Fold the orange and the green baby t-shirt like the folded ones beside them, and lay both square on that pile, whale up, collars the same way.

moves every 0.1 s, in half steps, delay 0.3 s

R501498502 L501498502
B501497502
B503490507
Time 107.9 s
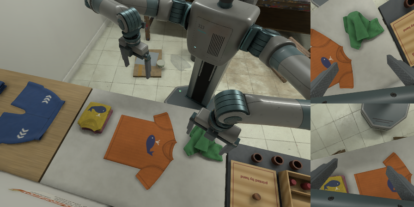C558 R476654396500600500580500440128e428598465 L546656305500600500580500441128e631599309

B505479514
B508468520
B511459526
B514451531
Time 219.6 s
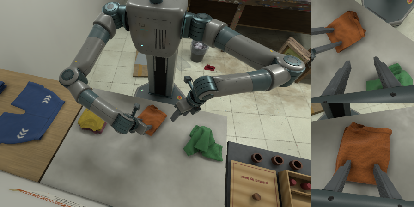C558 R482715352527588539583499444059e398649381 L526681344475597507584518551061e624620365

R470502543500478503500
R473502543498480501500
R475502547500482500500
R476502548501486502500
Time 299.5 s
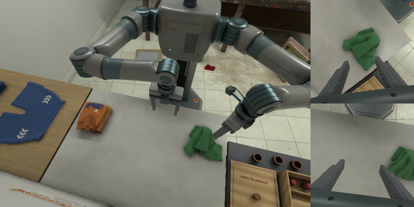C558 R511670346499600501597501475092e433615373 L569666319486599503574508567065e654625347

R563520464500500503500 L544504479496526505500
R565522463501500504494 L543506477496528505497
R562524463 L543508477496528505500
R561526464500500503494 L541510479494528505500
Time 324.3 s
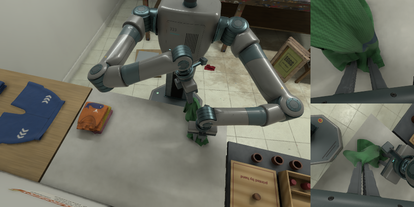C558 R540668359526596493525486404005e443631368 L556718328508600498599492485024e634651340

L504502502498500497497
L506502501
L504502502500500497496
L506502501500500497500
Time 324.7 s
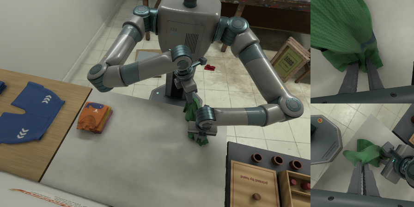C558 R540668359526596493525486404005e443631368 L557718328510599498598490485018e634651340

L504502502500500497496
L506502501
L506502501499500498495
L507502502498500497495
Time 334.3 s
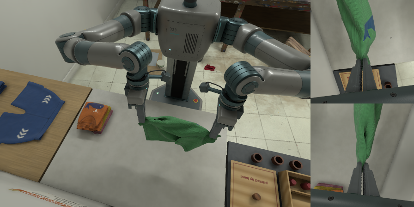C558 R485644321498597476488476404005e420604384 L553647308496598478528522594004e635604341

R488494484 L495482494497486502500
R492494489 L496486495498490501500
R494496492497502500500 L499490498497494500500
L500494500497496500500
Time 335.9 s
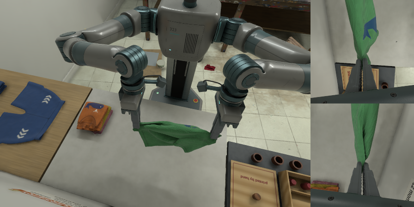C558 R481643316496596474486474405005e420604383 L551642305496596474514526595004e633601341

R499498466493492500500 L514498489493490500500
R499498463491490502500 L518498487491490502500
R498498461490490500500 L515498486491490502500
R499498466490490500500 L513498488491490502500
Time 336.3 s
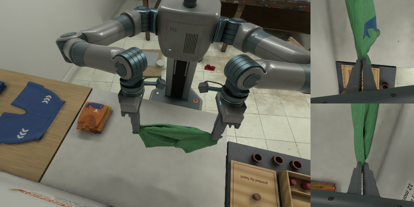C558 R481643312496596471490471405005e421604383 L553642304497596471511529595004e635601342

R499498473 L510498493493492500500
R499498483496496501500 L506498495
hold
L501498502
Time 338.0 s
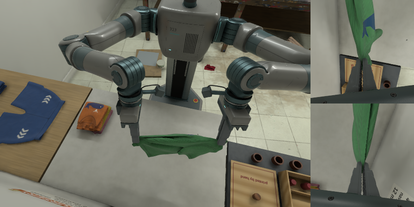C558 R482643300499593464498464407005e424606380 L557643299499593464502536593004e637601342

R516498435487488500500 L514500469489486498500
R516498432487488500500 L515500466487486500500
R517498429487486500500 L515500466487486500500
R517498429487486500500 L515498466487486500500
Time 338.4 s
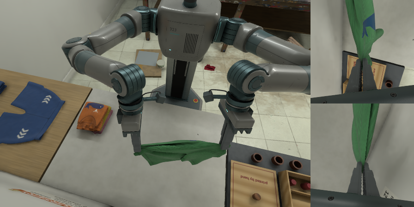C558 R484643291502591460504460409005e428607377 L559643294502591459496541591004e637602342

R518500428486486498500 L515498466489486498500
R518498428486486498500 L515498466488486497500
R518498431486486498500 L513498468488486497500
R517498437486488498500 L511498469488488497500
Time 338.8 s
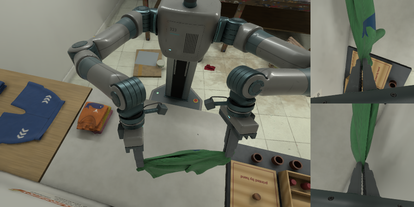C558 R487643278506589454511454412005e435609374 L562643288506588453489547587004e637602342

R516500445489490498500 L509498473489488498500
R514498452490490497500 L507500477492490499500
R510498460492492499500 L505498481493492498500
R509498468492494499500 L505498484494494499500
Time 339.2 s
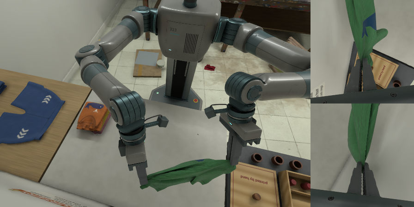C558 R491643266511585448518447417005e441611370 L564643281511585448483553583004e636603341

R506498478494496499500 L504498489494494499500
R503496485496496498500 L504498495
R502496493497498500500
hold
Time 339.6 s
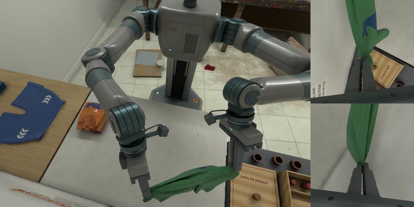C558 R493644258514583445521444420005e446611368 L565643277514583445479556580004e635603341

hold
hold
hold
hold
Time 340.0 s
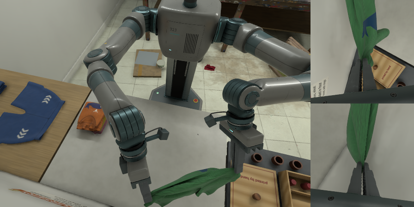C558 R493644256515582445522443421005e447612368 L566644277515582445478557579004e635603341

hold
hold
hold
R498500507 L498498504
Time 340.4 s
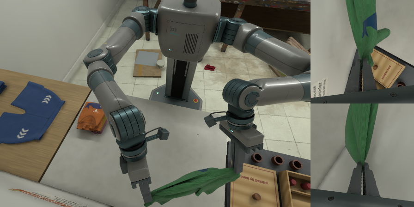C558 R493644256515582444522443421005e447612368 L566644277515582445478557579004e635603341

R497502510 L497500510
R495504516 L495504516
R493506520 L494506522e497498500
R492508526 L492508526
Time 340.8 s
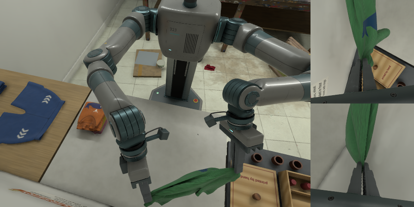C558 R493644256515582444522443421005e447612368 L566644277515582445478557579004e635603341

R490512530 L492510529
R489514536 L489514536
R487518540 L489518538
R487522542 L487522542
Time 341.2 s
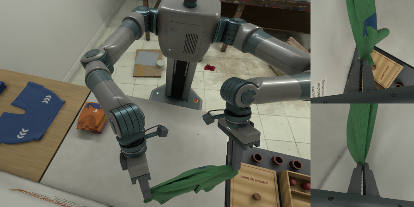C558 R493645259515582444522442421005e443613369 L565645279515582444478558579004e635603341

R485526547 L487526545
R486532548 L486530548
R486536551 L486536551
R486540551 L486540551
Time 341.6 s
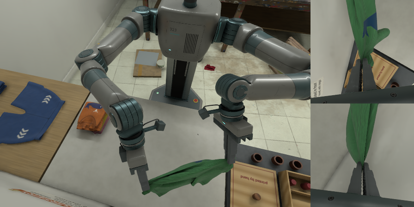C558 R490649266515582444522442421005e433616373 L563649286515582444478558579004e635605341

R486542551 L486544551
R486546548 L488544550e488506494
R486546548 L486544548e488492497
R486546548 L488544547e485492497
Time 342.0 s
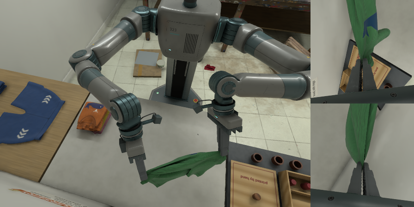C558 R488655275515582444522442421005e425621377 L560656295515582444478558579004e634608340

R486546548 L488546550
R486544548 L489546548
R486544548 L488546550
R486544548 L488544547e476508491
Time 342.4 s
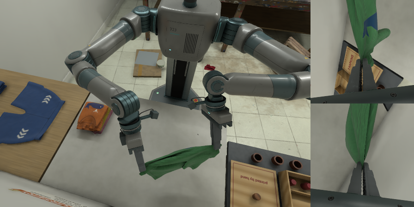C558 R486664283515582444522442421005e418626382 L558664303515582444478558579004e633607339

R486544548 L486544548e471494492
R488544550 L486544548e471496492
R486544548 L488544550
R488546547 L489546548
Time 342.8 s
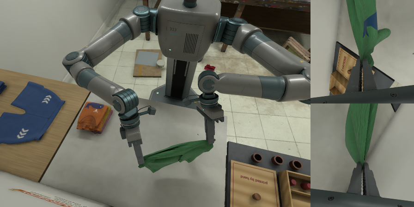C558 R484671290515582444522442421005e413630385 L556671310515582444478558579004e630609338

R488546547 L488544547
R488544547 L488546547e463512488
R488544547 L488544547e456496491
R488544547 L489544548e456502491
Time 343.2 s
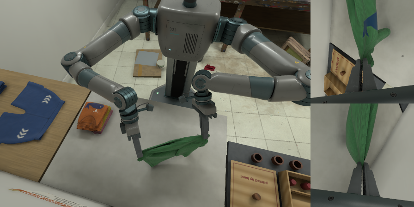C558 R481679298515582444522442421005e407635390 L554679318515582444478558579004e625610336

R488546547 L489544548e457516490
R488546547 L488546547e454516490
R488544547 L488546547e446506491
R488544547 L489544548e444510492
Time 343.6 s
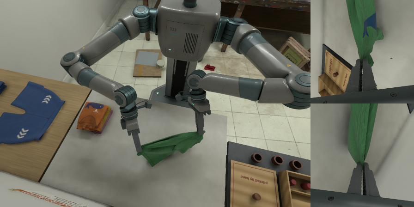C558 R479688306515582444522442421005e403639396 L552688326515582444478558579004e618611334

R488544547 L489544548
R488546547 L489546548
R488544547 L490546546e445526494
R490542546 L490542543e442510496
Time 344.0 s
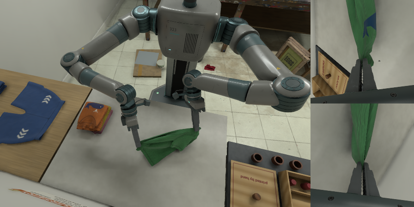C558 R477697315515582444522442421005e398645403 L549697335515582444478558579004e607614332

R490540543 L489540541e439508499
R491538537 L492536539e452524499
R493534533 L494534535
R495530529 L496530531
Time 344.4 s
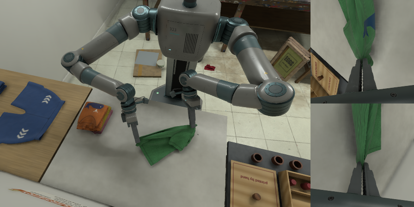C558 R475705323515582444522442421005e394650409 L547705343515582444478558579004e596618331

R495524526 L495526526
R494520522 L497522522
R496516518 L496518518
R498512514 L498514514
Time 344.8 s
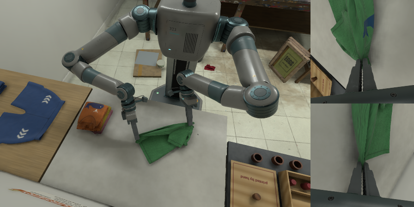C558 R473711328515582444522442421005e393653412 L546710348515582444478558579004e591622331

R500510510 L500510510
hold
hold
hold
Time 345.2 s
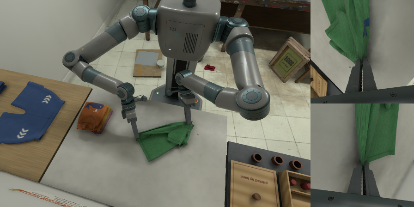C558 R472714331515582444522442421005e391655415 L545714351515582444478558579004e587627331

hold
hold
L504498502
R503498500 L506500501
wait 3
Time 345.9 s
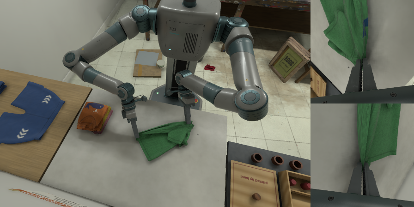C558 R472715332515582444522442421005e391655416 L545715352515582444478558579004e587627331

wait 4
R503498500500500500510 L501498502500500500510
R503498500500500500503 L501498502500500500503
hold
hold
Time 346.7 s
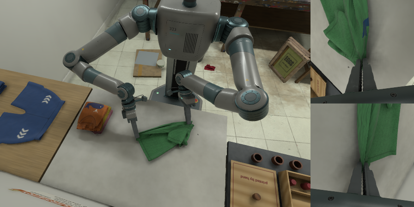C558 R472715332515582444522442421010e391655416 L545715352515582444478558579004e587628331

R501496502500498500503 L501498502500500500505
hold
R501496502500500500507 L502498503500500500506
hold
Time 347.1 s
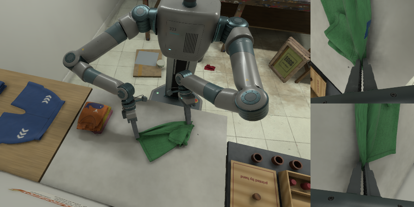C558 R472715331515582444522442421007e391655416 L545715352515582445478557579006e587628331

R502498503500500500508 L502498503500500500507
R502498503
R501494504 L501494504500500500503
R499486508 L499486508e482470503
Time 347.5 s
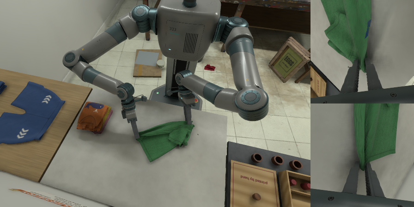C558 R472715331515582445522442421024e391655416 L545715352515582445478557579024e587627331

R498474517498500501504 L498476517e471450505
R495460526 L495460526e462442509
R494450532500500500500e484468512 L494450532500500500504e461436512
R495446526503500500500 L496448528501500502500e477436510
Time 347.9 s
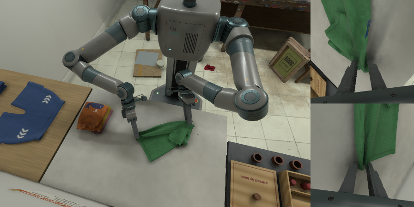C558 R472714332516582445522443421028e391654417 L545714353515582445479557579027e584623332

R496450518507500502504 L498450517507498502500
R500458507514498505500 L500458507514496505500
R505462496520496507500 L502460499520496507503
R509462488524496509500 L505464494523496507500
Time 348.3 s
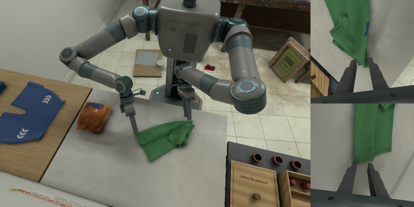C558 R470705337515582445522443421032e388648418 L543706357515582445478557579031e579613333

R509462483524496509503 L507464490524496509500
R511462479524496509500 L508466484524496509500
R512464473524496509500 L507464480524496509503
R513466465526496508500 L509466473524496509500
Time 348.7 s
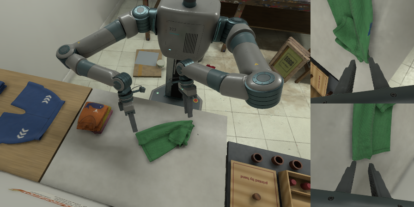C558 R471699336513588455526453415035e392640410 L544699357513589455475547585034e593606333

R516468458526496508503 L511468469524496509500
R518468451524496509500 L515470463524496509500
R522470446524494509500 L515472461524496509503
R524474442524494509500 L516474455524496509500
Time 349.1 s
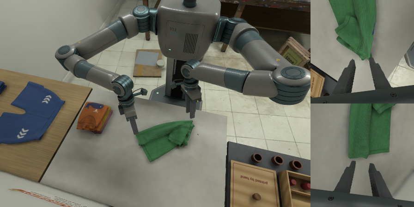C558 R473693331509595470530468410038e399634399 L545693353509595470470532590037e611603335

R523476437522496509503 L516476452523496507500e571506517
R521480439519498508500 L516480452520496507500
R519482443516498508500 L514484456518496507500
R516486452515498506500 L511488462514496505500
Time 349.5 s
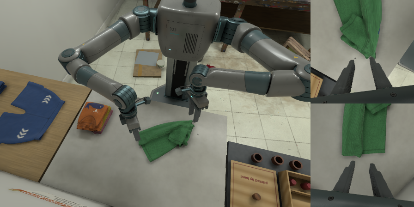C558 R476689322506598484534483407038e408629389 L547689347505598483467518593040e623603337

R514488459511498504500 L510490467511498504503
R510490467508498504500 L508492474510498503500
R506492478 L505492481
R504496489
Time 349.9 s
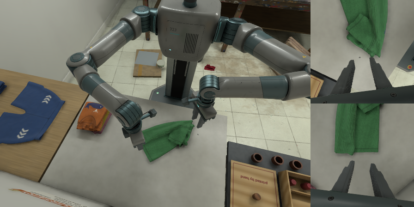C558 R479686312502600496536495407041e422626378 L550686338501600495464505593040e632605340

R500498497500500500500 L500496497500500500500
hold
hold
hold
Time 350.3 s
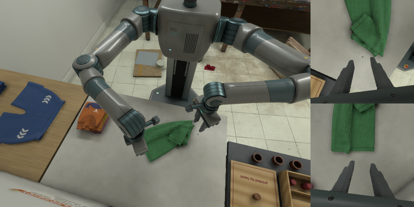C558 R481685306500600500537500407041e429624374 L551685334500600500464500593043e635606340

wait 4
R498498504 L498498504
hold
hold
hold
L498498501
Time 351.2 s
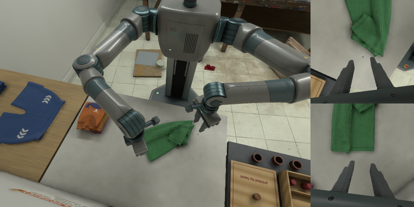C558 R481685306500600500536500407041e429624374 L551685334500600500464500593043e634606340

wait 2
R501500502 L500500503501496502500
R504504502500498500500 L501502504504494505497
R510510503 L502506503509488508500
R515516503500496500500 L505510504511482512500
R520522503500494500500 L507516502514476515500
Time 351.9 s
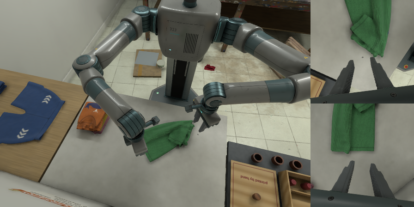C558 R481685306500600500537500407041e429625374 L550685334499600500462499593040e635606340

R522526503500492500500 L505520504516472518500
R522528503500492500500 L505522504519468521500
R520530503500492500500 L502522503521466521496
R518530504500494500500 L502524503521466521500e547540519
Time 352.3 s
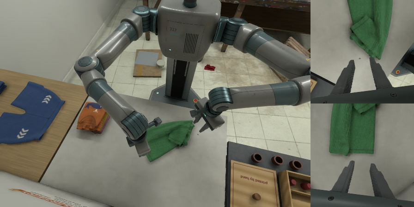C558 R484689307500600500540500408041e431627373 L551688334490599508451489586040e641611342

R515528503500494500500 L502524503520468520500e546538520
R514528502500492500500 L501526504519468521500e548538524
R512528503500492500500 L501526504519466521497
R510528503500492500500 L500526503520466523500
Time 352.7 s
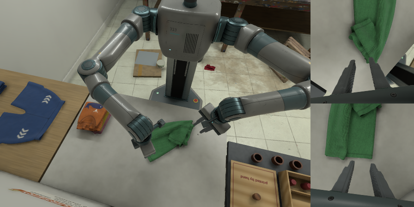C558 R487695307500600500544500410041e433630372 L552692334475595517437471572036e650618346

R505526504497492500500 L500526503520466523500
R501526502 L497526502520470520500
R498524501 L497526502518472517500
R500524503 L492528503515474516500
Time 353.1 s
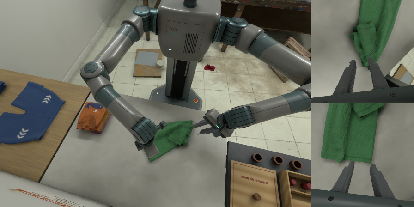C558 R490700307500600500548500412041e434633372 L552697335459589521429454554033e659625350

R498524504 L492528503514476515497
R500520503 L491524504512480513497
R498516501 L492520503510482510500
R498510501500500500500 L494514505506486508500
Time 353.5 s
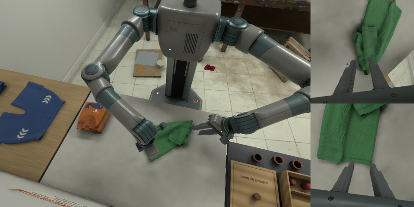C558 R490704307500600499549499413041e434634372 L552702335448582522427443538033e663630353

R497508502 L494510505505490506500
L495504504
hold
R500498503
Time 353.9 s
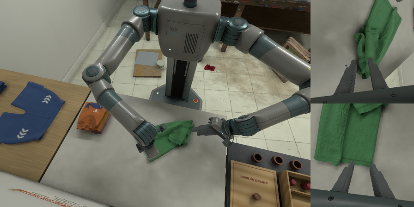C558 R490707307500600499549500413041e434637372 L551706335440577521428436527030e666635356

R500498503
L500498503
R500500503
R500506503 L495504504
R500514503 L491510504500500500497
R498526501 L485518507
R500534500 L482522509
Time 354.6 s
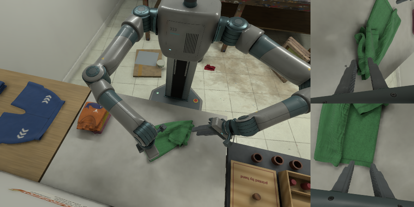C558 R490708307500600499549500413041e434637372 L550706335439577521428436526030e666636356

R500538500 L480524510
R500536500 L480526510500500500496
R501532502 L482522509
R500526503 L485518507
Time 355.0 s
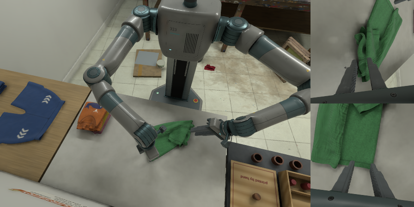C558 R490713306500600500549500413041e435640372 L548710336439577521428436526027e664637355

R500516503
hold
hold
hold
